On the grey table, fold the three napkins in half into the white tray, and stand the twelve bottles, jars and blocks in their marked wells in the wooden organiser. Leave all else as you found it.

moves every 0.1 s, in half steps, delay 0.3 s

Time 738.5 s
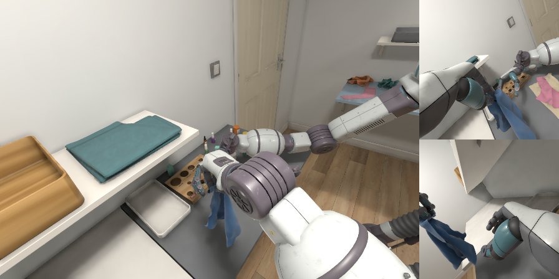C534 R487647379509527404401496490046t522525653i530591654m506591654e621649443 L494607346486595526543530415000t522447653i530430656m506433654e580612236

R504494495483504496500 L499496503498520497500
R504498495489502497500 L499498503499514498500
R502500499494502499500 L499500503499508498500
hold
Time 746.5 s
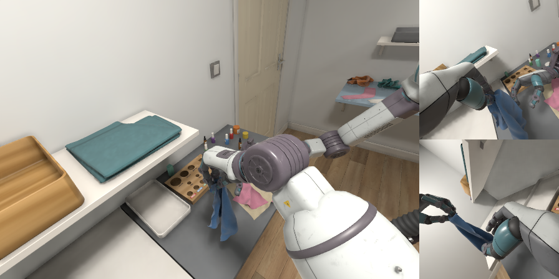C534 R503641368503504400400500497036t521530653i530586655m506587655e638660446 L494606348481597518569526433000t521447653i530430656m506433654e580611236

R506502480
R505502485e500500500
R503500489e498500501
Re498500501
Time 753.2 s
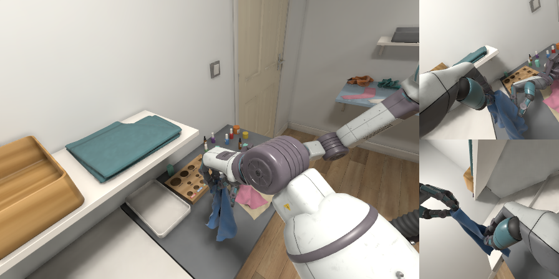C534 R501640359506509401400498494000t521550654i530563655m506560654e632657444 L495606346484597521570526434000t521447653i530430656m506433654e582611234

R494478513528494506500 L504510483513498483500
R492474514526494508500 L504512483513498483500
R495476510526494508500 L506512482513498483500
R494474509524496509500 L505512481513498483500
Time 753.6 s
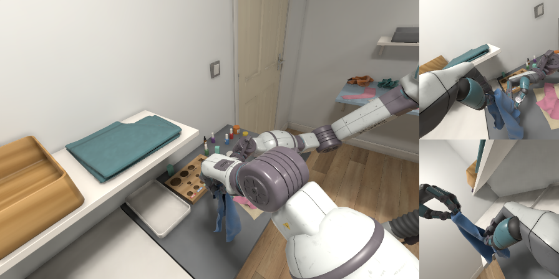C534 R500636362509526404401496489000t521550653i530563655m506560654e626649452 L496608343495596529574523437000t521447653i530430656m506433654e585612232

R494474506525496510500e472456531 L506512482512498485500
R493472507525496510500 L506512482512498485500
R494468509527496509500 L505516485512498485500
R496472505527496509500 L503518486512500485500
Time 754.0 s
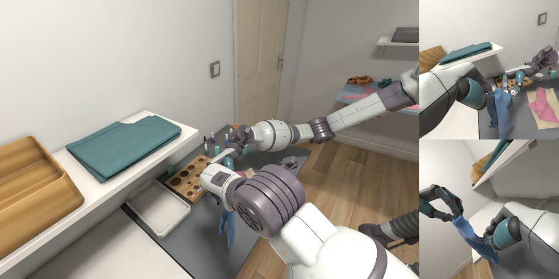C534 R499632364510544411401493485000t521550653i530563655m506560654e621641459 L498610340506592538577519440000t521447653i530430656m506433654e588614229

R494470501525494510500 L503516486513500487500
R497470502524494509500 L504516488512498485500
R498468501524496509500 L501518490512498485500e513508494
R500468500525496510500 L501518494514498484500
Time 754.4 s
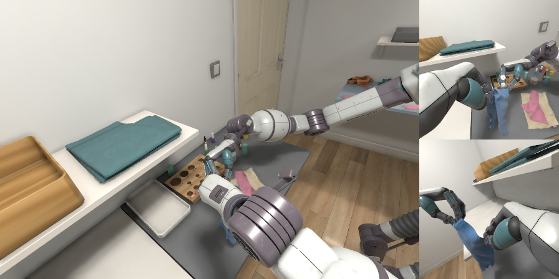C534 R497627366509560421403488480000t521550653i530563655m506560654e615632463 L500613337515588546580517442000t521447653i530430656m506433654e592616228

R499468498526496512500 L500522496516498483500
R500468496526498512500 L498524497518498484500
R499464491525498513500 L498524497520496483500
R499464491523498511500 L499526498520496483500
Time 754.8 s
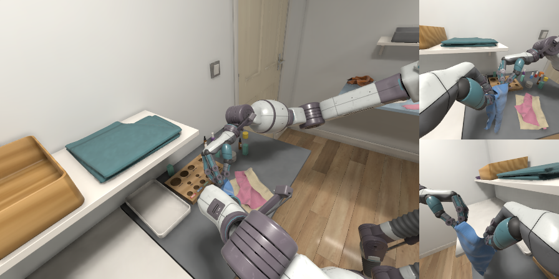C534 R497621367507574433404486475000t521550653i530563655m506560654e610624466 L500617335524580555582514445000t521447653i530430656m506433654e594619227

R499464491523498511500 L500528500520498483500
R499466491526498512500 L500528500520498483500
R499468491526498512500 L500526500519496481500
R501468490525498513500 L498522501519496481500
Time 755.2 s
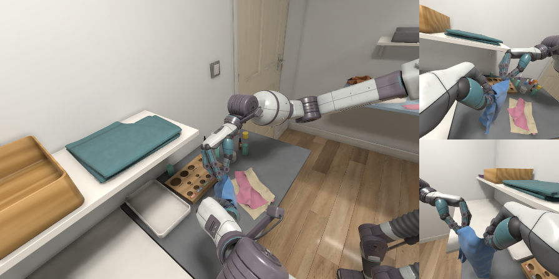C534 R496614366500585448406482471000t520550653i530563655m506560654e605616467 L500621335531568566585511448000t521447653i530430656m506433654e598625230

R501472490525500513500 L498520501517496485500
R501474490525502513500 L498518504516496488500
R502476492523502514500 L497516507514494489500
R504478491523502514500 L494516509514494489500
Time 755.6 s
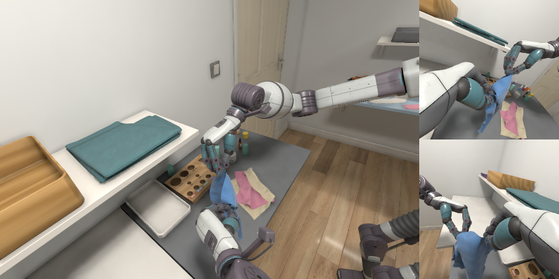C534 R496607365492593464408479466000t520550653i530563655m506560654e600608466 L500626336538554575587507451000t522447653i530430656m506433654e601631233

R504482491522502512500 L493514511513496490500
R504482491519502512500 L493512511513496490500
R503488493514502508500e487476498 L492508510510496494500
R502492496510502505500 L495506508507498496500
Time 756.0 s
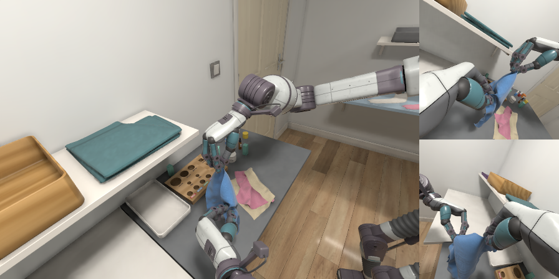C534 R496603363482596480410476464000t520551653i530563655m506559654e596602465 L500629338539542582589505455000t522447653i530430656m506433654e603636236

R500496500507502503500
R500498500
hold
hold
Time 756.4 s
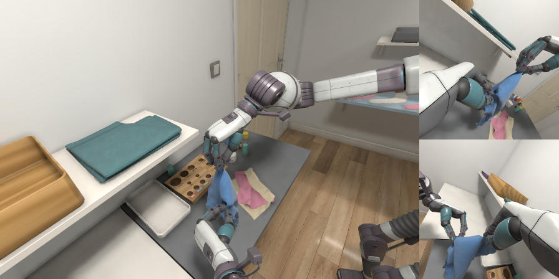C534 R496601362477597489411474463000t520551653i530563655m506559654e595599465 L498630339539535585590504457000t522447653i530430656m506433654e603639239

hold
hold
hold
hold
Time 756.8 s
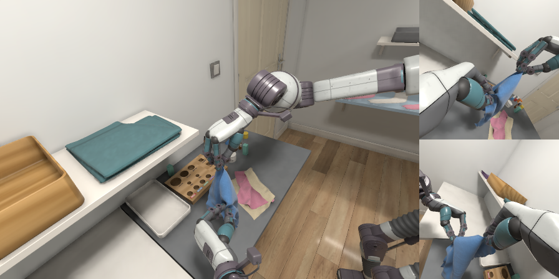C534 R496600362476597490411474463000t520551653i530563655m506559654e594598465 L498630340539535585590503457000t522447653i530430656m506433654e603639239

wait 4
Lt501493497i499508497m500501499
Lt500505499i499500498m500494500
Lt500514500i499493499m500489500
Lt500515501i500491500m500489501
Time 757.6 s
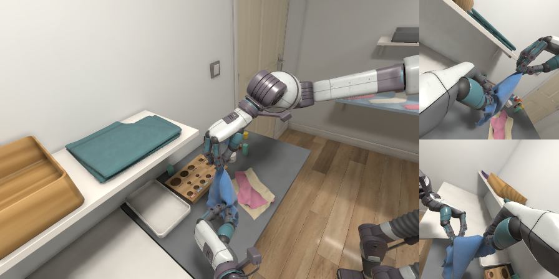C534 R496600363476597490411474463000t520551653i530563655m506559654e594598465 L498630340539535585590503457000t522447653i530430656m506433654e603639239

hold
Lt500504501i500498500
hold
hold
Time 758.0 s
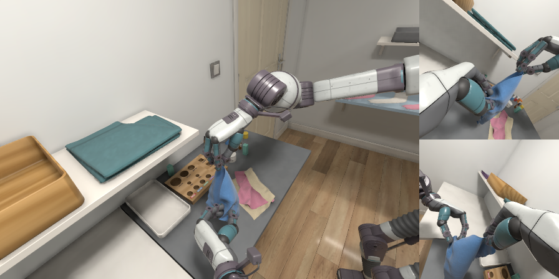C534 R496600363476597490411474463000t520551653i530563655m506559654e594598465 L498630340539535585590503457019t521461653i530422655m506422654e603639239

hold
hold
L497504495503498498500t500501500i500498500m500499500
L493506488509498495500i500499500
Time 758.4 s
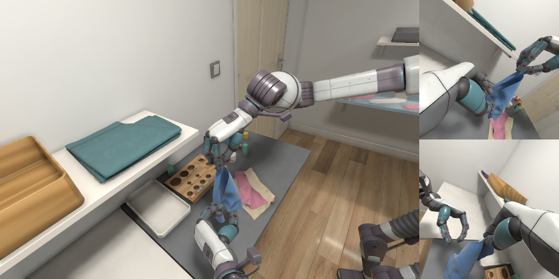C534 R496600363476597490411474463000t520551653i530563655m506559654e594598465 L498630340539535585590503457020t521462653i530422654m506421655e603639239

L490512480514498492500t500504500i500495500m500496500
L488514477515498491500t500501500i500499500m500499500
L487518475515498491500t500504500i500496500m500497500
L487518475515500491500t500501500i500499500m500499500
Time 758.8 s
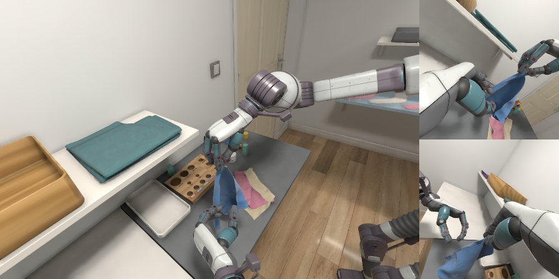C534 R496600363476597490411474463000t520551653i530563655m506559654e594598465 L497631337539529587591503458024t521464653i530420654m506420655e604641240

L485522476515500491500t500505500i500496500m500496500
L485520476515498491500t500501500i500499500m500499500
L486522478514498492500t500503500i500497500m500497500
L487522480514498492500
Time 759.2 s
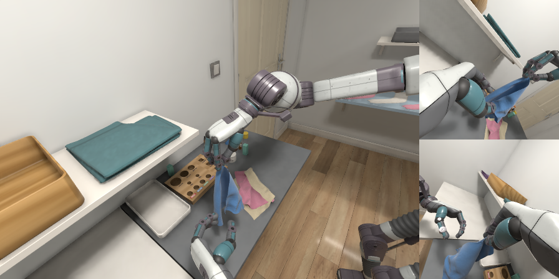C534 R496600362476597490411474463000t520551653i530563655m506559654e594598465 L495634333540517590591501459029t521466653i530417654m506417655e605644243

L488516484510498494500
L492512491507500496500
L495506496
L499502498
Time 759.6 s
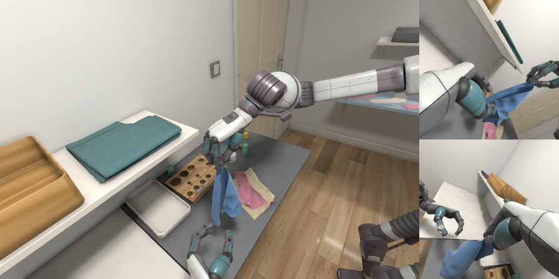C534 R496600362476597490411474463000t520551653i530563655m506559654e594598465 L492638328539505592592500461035t521470653i530414654m506414655e606648248

hold
hold
hold
hold
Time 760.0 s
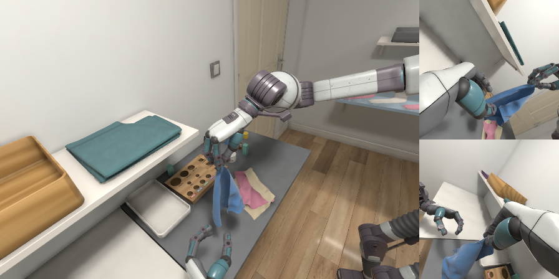C534 R496600363476597490411474463000t520551653i530563655m506559654e594598465 L491639327540503592592500460035t521470653i530414654m506414655e605648249

hold
hold
hold
hold
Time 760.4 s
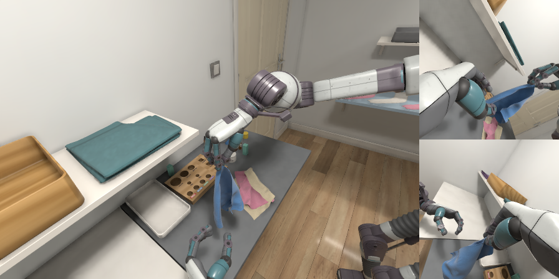C534 R496600363476597490411474463000t520551653i530563655m506559654e594598465 L491639327540503592592500460035t521470653i530414654m506414655e605648249

hold
hold
hold
hold
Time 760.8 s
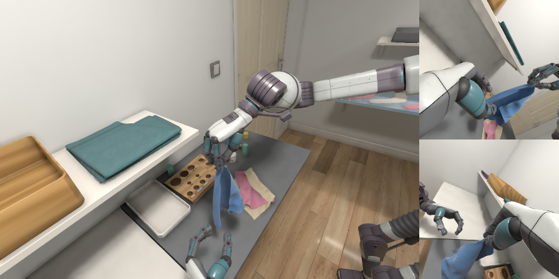C534 R496600362476597490411474463000t520551653i530563655m506559654e594598465 L491639327540503592592500460035t521470653i530414654m506414655e605648249

hold
hold
hold
hold
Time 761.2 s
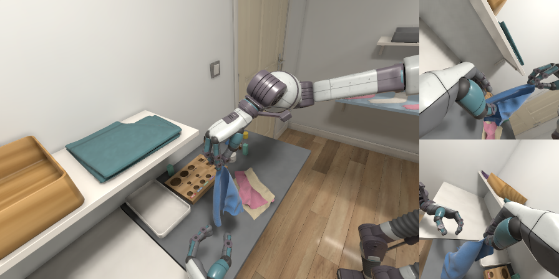C534 R496600363476597490411474463000t520551653i530563655m506559654e594598465 L491639327540503592592500460035t521470653i530414654m506414655e605648249

hold
hold
hold
hold
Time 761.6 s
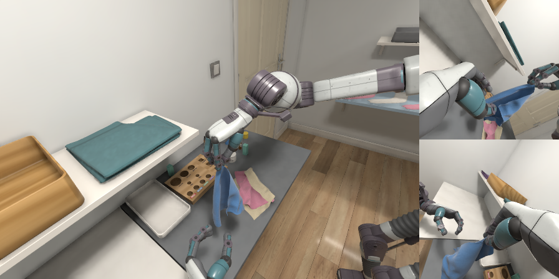C534 R496600363476597490411474463000t520551653i530563655m506559654e594598465 L491639327540503592592500460035t521470653i530414654m506414655e605648249

hold
hold
hold
hold
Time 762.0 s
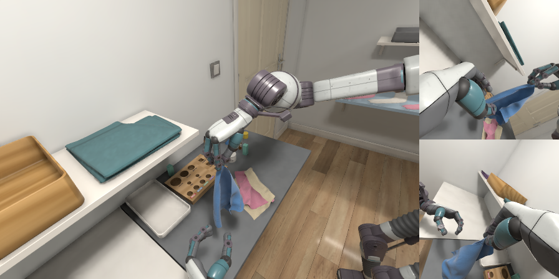C534 R496600363476597490411474463000t520551653i530563655m506559654e594598465 L491639327540503592592500460035t521470653i530414654m506414655e605648249

hold
hold
hold
hold
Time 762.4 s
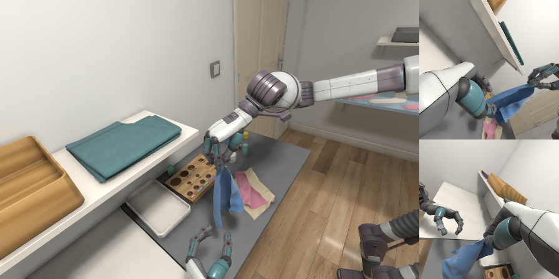C534 R496600363476597490411474463000t520551653i530563655m506559654e594598465 L491639327540503592592500460035t521470653i530414654m506414655e605648249

hold
hold
hold
hold
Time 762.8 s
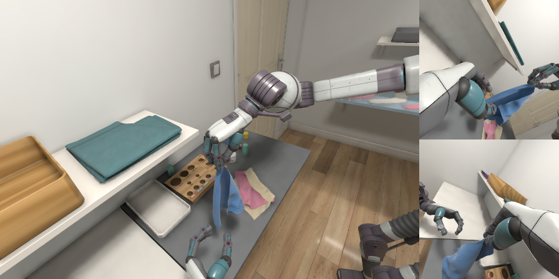C534 R496600363476597490411474463000t520551653i530563655m506559654e594598465 L491639327540503592592500460035t521470653i530414654m506414655e605648249

hold
R500500500500496500500 L498500501500502500500
R500500500500492500500 L497498502500504500500
R498500501500488500500 L496498505500508500500
R498500501500486500500 L496498505500508500500
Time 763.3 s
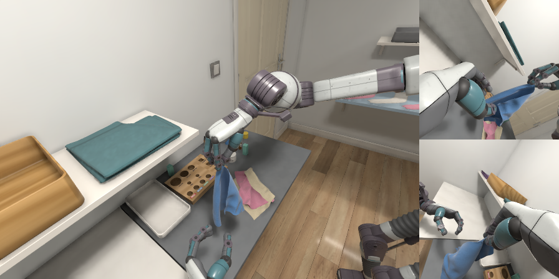C534 R496600362476597490411474463000t520551653i530563655m506559654e595598465 L491639327540503592592500460035t521470653i530414654m506414655e605648249

R498500501500484500500 L497496507500510500500
R500500500500482500500 L497496507500510500500
R500500500500482500500 L496494509501512502500e472484508
R500500500500482500500 L496496509500512500500e472484508
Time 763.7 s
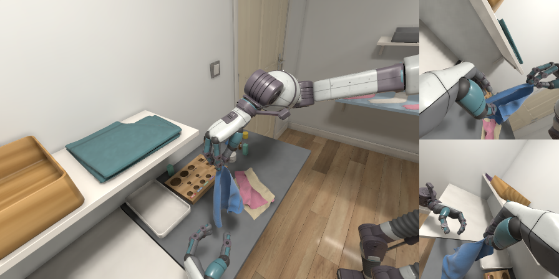C534 R496600363477597488414474455000t520551653i530562655m506560654e595598466 L491638328544503590590500456035t521470653i530414654m506414655e601646251

R498500501500482500500 L499496510500512500500
R498500501497484499500 L502498511498512501500
R501500502497484499500 L502496511498510501500
R501500502500482500500 L502496511500510500500
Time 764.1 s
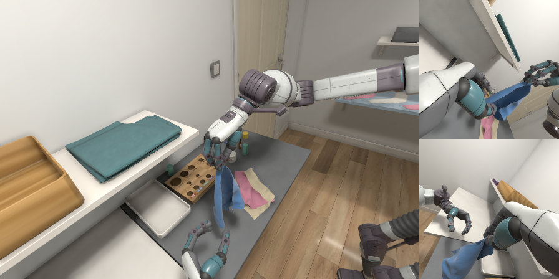C534 R496600362479597486421475444000t520551653i530562655m506560654e595597467 L490637330552503585585500448035t521470653i530414654m506414655e595644253

R500500500500482500500 L504496514500512500500
R498500501500482500500 L504496514500514500500
R498500501500482500500 L506496517500514500500
R498498501500482500500e497490499 L509496523500514500500
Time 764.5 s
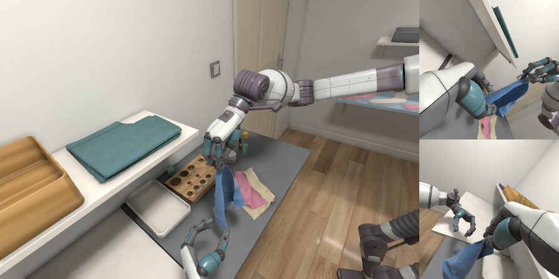C534 R496600362481597483429474435000t520551653i530562655m506560654e596597468 L491637332559503581581500441035t521470653i530414654m506414655e591642256

R498500501500484500500 L512498528498514501500
R501500502500484500500 L512496528500514500500
R500502500499484498500 L512498528500514500500
R500498500499484498500 L511498526500512500500
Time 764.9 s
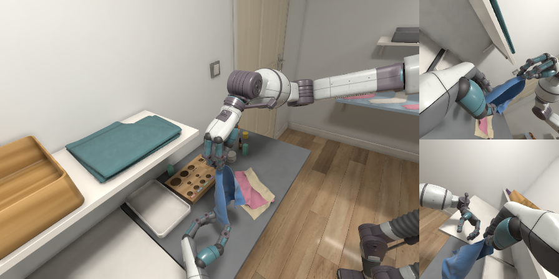C534 R496600363483597481438474426000t519551653i530562655m506560654e595596467 L493636336567503575575500433035t521470653i530414654m506414655e587640260

R500498500500488500500 L508496521500508500500
R500500500500492500500 L508498516500506500500
hold
hold
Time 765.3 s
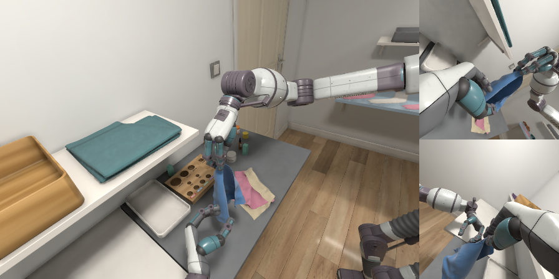C534 R496600363486597479446474420000t519551653i530562655m506560654e594596466 L496635341573503568568500427035t521470653i530414654m506414655e584639264

hold
L500500500
hold
hold
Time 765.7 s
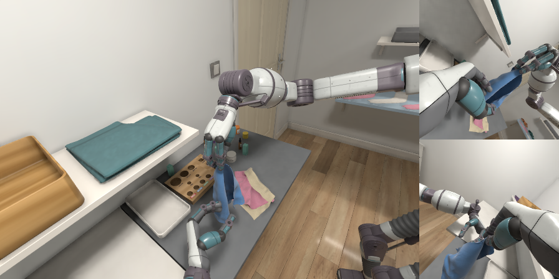C534 R496600362486597478448474418000t519551653i530561655m506560654e594596466 L497635343574503567567500426035t521470653i530414654m506414655e584639264

hold
hold
hold
hold
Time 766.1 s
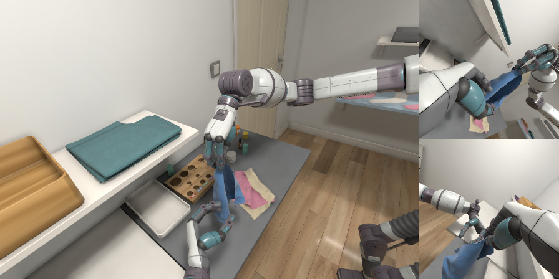C534 R496600363486597478448474418000t519551653i530561655m506560654e594596466 L497635343574503567567500426035t521470653i530414654m506414655e584639264

hold
hold
hold
hold
hold
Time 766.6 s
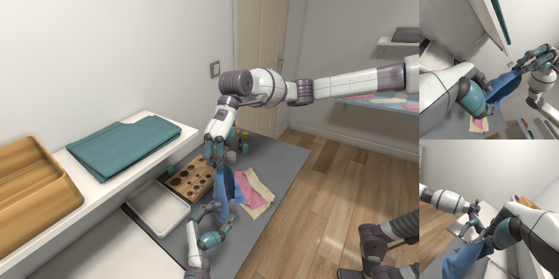C534 R496600363486597478448474418000t519551653i530561655m506560654e594596466 L497635343574503567567500426035t521470653i530414654m506414655e584639264

hold
hold
hold
L506500506
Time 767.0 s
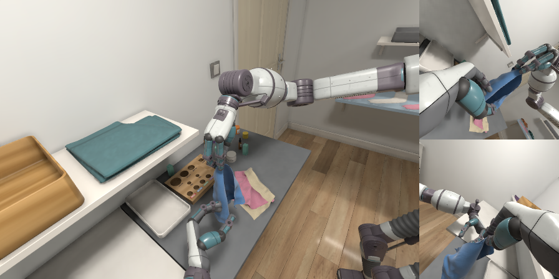C534 R496600363486597478448474418000t519551653i530561655m506560654e594596466 L497635343574503567567500426035t521470653i530414654m506414655e584639264

L512500512
L518500517
L523500521500502500500
L525500525
L525502525
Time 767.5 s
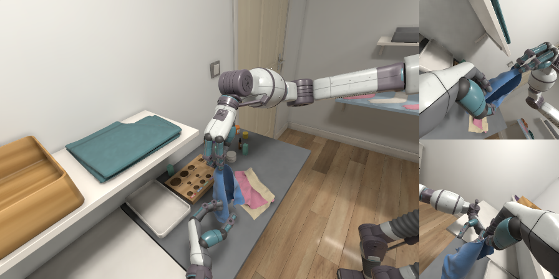C534 R496600363486597478448474418000t519551653i530561655m506560654e594596466 L499635345574503567567500426035t521470653i530414654m506414655e585641264

L525502525
L524500523
L524498523e514508492
L524500523
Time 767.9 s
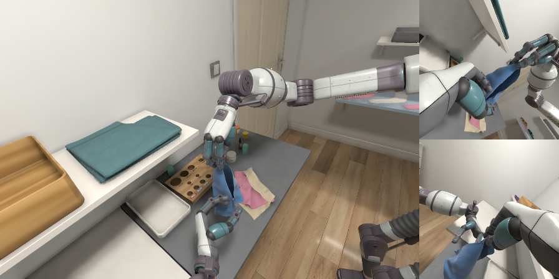C534 R496600363486597478448474418000t519551653i530561655m506560654e594596466 L504635350575503566566500425035t521470653i530414654m506414655e589644264

L519500519
L513500513
hold
hold
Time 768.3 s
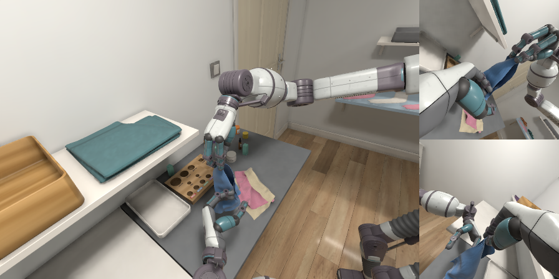C534 R496600363486597478448474418000t519551653i530561655m506560654e594596466 L509635355575504566566500425035t521470653i530414654m506414655e592646263

hold
hold
hold
hold
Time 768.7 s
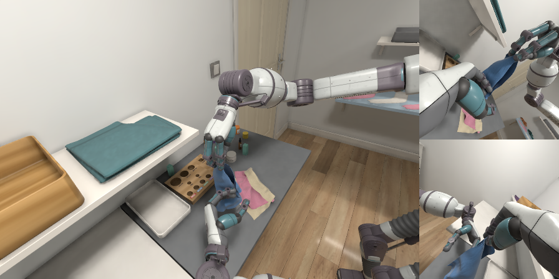C534 R496600363486597478448474418000t519551653i530561655m506560654e594596466 L509635356575503566566500425035t521470653i530414654m506414655e592646263

hold
hold
hold
hold
hold
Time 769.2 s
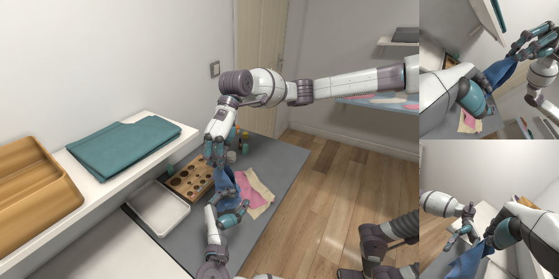C534 R496600363486597478448474418000t519551653i530561655m506560654e594596466 L509635356575503566566500425035t521470653i530414654m506414655e592646263

L496500493500494500500
L491500485498488501500
L486500473498482501500
L486500469500478500500
L484502467502474499500
L486500469500474500500i500501500m500501500
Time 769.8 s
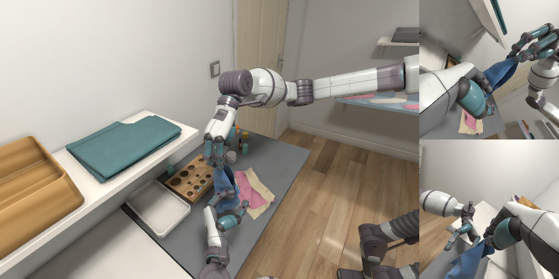C534 R496600363486597478448474418000t519551653i530561655m506560654e594596466 L508635354571504570570500429035t521470653i530414654m506414655e595647260

L486500473500474500500
L488500477500476500500
L492502484500480500500
L494498487500486500500
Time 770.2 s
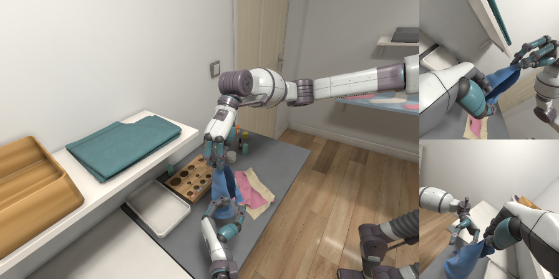C534 R496600363486597478448474418000t519551653i530561655m506560654e594596466 L504635347557504582582500443035t521470653i530414654m506414655e603649254

L499500494
hold
hold
hold
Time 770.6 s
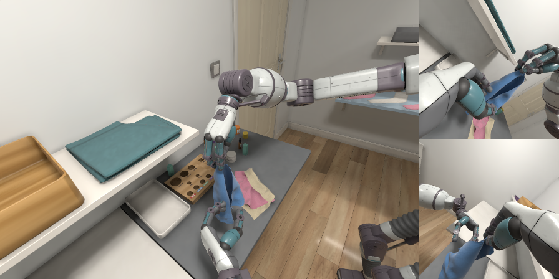C534 R496600363486597478448474418000t519551653i530561655m506560654e594596466 L502635344546504589589500454035t521470653i530415654m506415655e608651251

hold
hold
hold
hold
